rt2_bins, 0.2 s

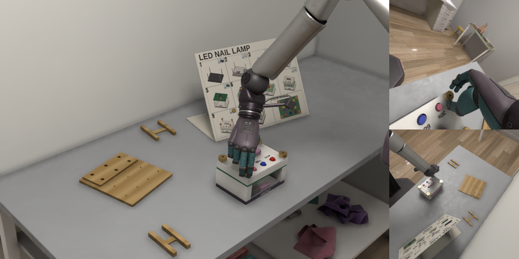R 458 234 114, 1 1 -100, -55 83 1, 27, tips 15 25 124, 24 68 126, 6 68 125, -10 40 64, -21 39 58. Base. Camera -275 1161 891, 62 -61 -49, -69 -73 3

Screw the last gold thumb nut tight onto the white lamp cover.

0 128 128 126 127 128 164 208 128 131 128 128 124 128 128 125 128 128 128 128 128 128 128 128 128 128
